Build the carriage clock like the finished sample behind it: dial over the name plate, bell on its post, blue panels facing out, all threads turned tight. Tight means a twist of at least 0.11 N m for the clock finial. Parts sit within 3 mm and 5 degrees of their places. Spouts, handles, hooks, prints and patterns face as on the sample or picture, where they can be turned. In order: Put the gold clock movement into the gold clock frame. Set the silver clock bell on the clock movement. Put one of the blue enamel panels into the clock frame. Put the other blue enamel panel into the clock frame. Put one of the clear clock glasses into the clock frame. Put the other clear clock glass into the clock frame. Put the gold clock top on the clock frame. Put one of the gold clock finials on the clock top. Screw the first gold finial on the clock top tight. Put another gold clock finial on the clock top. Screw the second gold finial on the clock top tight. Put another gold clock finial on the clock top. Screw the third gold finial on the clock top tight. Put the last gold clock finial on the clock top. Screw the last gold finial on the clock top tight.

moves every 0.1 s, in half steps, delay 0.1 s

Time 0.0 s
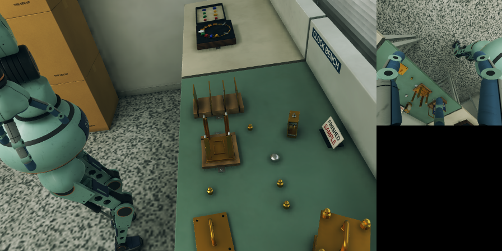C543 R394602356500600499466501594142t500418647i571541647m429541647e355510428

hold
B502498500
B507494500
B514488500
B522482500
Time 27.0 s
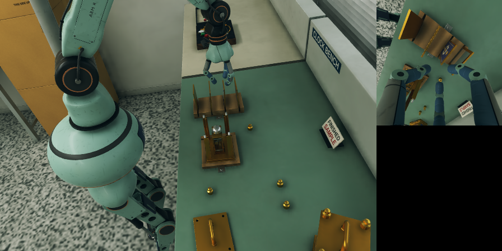C543 R507652469500600499600500503040t500472647i524514646m476515646e453526446

R505520529
R502516512502502499500
R501512502
R500506500
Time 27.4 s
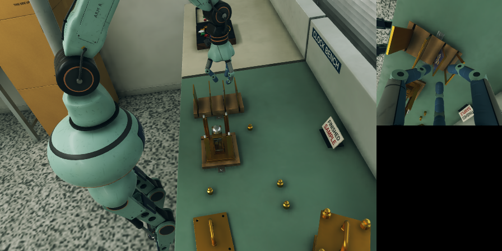C543 R508656473500600500600500500040t500472647i524514646m476515646e455529449

hold
hold
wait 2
R502516499501502502500t500505500i497498500m504497500
R503530501
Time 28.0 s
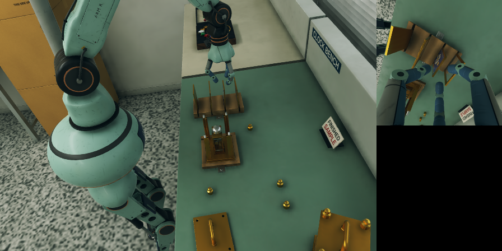C543 R508656473500600500600500500040t500472647i524514646m476515646e456529449

R504536502i497498500
R501532502t500502499m502498499
R498524501t500505498i493496498m506496497
R500512500t500502500i499499500m502499500
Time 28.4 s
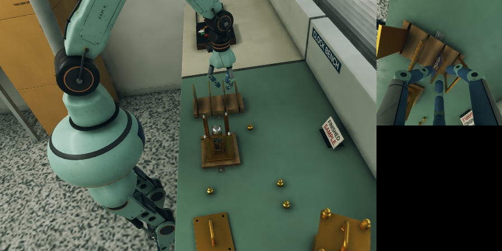C543 R508663473499600500600501499030t500477646i521512646m480511646e460533451

R500506500t500505499i494497498m506497498
Rt500497501i502501501m497502502
Rt500497501
Rm496502502
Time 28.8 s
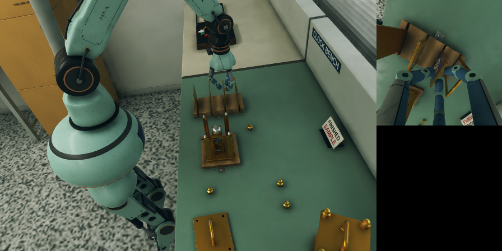C543 R508665473499600500600501499024t500480646i517510645m483510645e460534451

hold
hold
Rt500505500i497498501m505497500
hold
Rt500505500i496498500
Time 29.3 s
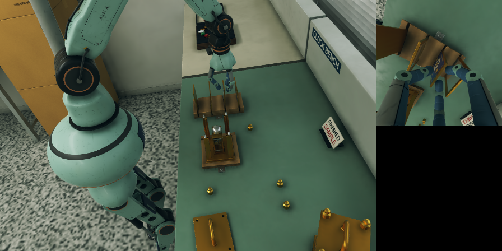C543 R508665473499600500600501499023t500481647i518510647m483510647e460533451

Rt500505500i495497500m505497500
Rt500505500i495497500m505497500
Rt500505500i495497500m505497500
Rt500505500i495497500m505497500
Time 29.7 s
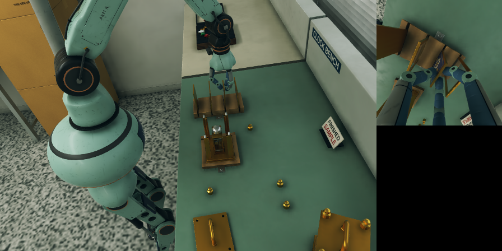C543 R508665473499600500600501499012t500487647i513507647m488507647e460533451

Rt500505500i495497500m505497500
Rt500500499i495497500m503498500
Rt500499499i494497499m500499499
Rt500502499i497498498m503498498
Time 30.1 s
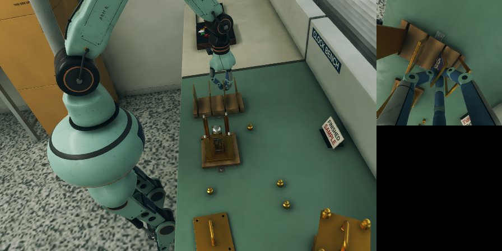C543 R508665473499600500600501499006t500487647i508505648m491505648e460533451

Rt500513495i488493492m513492492
Rt500522489i480487484m524486483
Rt500526483i473483476m529482475
R500492500t500525484m527483476
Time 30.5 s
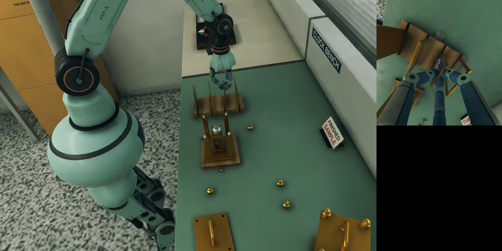C543 R508665473499600500600501499000t500490646i506504646m495504646e460534451

R500480500m527483476
R498460497500504500500t500524485
R498438492499508498500
R493424476499522498500
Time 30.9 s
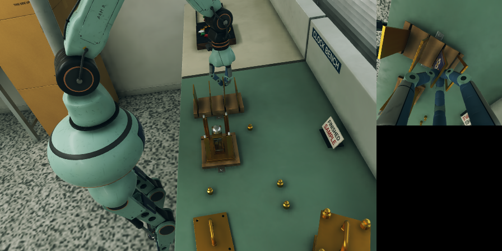C543 R508657472500600500600500496000t500491646i505504646m495505646e456529449

R486418451501544497500
R481424430501564497500
R477434419501574497500
R475444415500580496500
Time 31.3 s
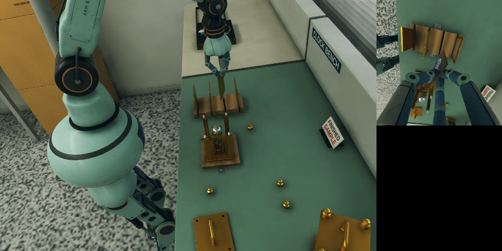C543 R504640458502600501589498455000t500491646i505504646m495505646e443518439

R474450414500582496500
R473454409502584496500
R473462409502584496500
R474470414502580496500
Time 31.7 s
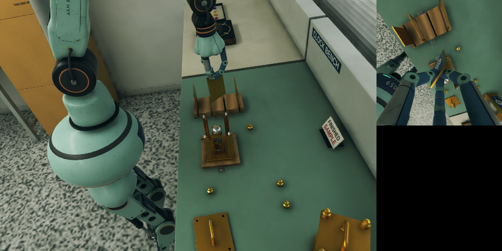C543 R499631439506600501546498411000t500491646i505504646m495505646e430511430

R477478419502574496500
R481490435503560498500
R487502457502540499500
R494510478500522500500
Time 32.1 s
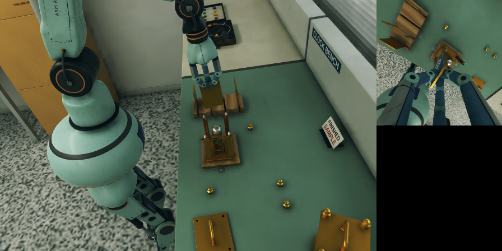C543 R494628425508600501503500400000t500491646i505504646m495505646e424509426

R500512491
R501510497
hold
hold
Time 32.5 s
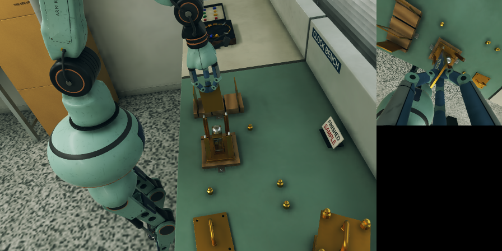C543 R494630424508600500500500400000t500491646i505504646m495505646e425510426

hold
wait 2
R501510502
R501518502
R501520502
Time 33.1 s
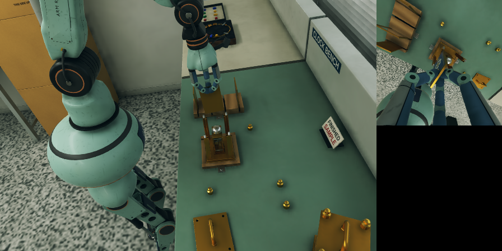C543 R494632424508600500500500400000t500491646i505504646m495505646e427510426

R500518500
R500516500
R500512500
R498508501
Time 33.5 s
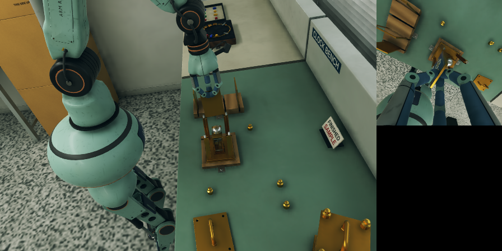C543 R495636424508600500500500400000t500491646i505504646m495505646e429511426

R496506500
R497508499
R499510498
R500506500
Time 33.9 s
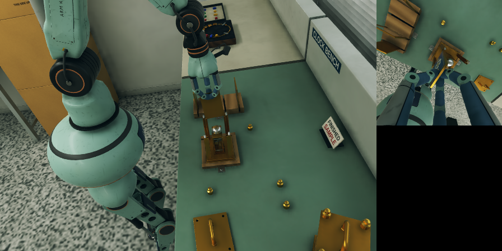C543 R494638424508600500500500400000t500491646i505504646m495505646e431511426

hold
hold
hold
R504510500500502504500
R509520500500502509500
